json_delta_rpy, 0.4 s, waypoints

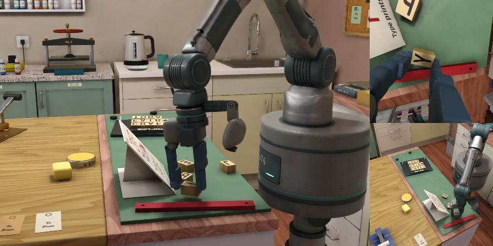R 514 360 49, -8 6 -99, -81 57 11, 38. Base. Camera 817 1267 429, -28 -93 -24, -96 29 0

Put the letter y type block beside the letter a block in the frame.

{"arm": {"position": {"x": -8.6, "y": -48.6, "z": 49.0}, "rotation": {"roll": -0.1, "pitch": -0.1, "yaw": -17.3}, "grip": 0.36}, "base": {"forward": 0.6, "left": -1.1, "turn_left": 0.0}}
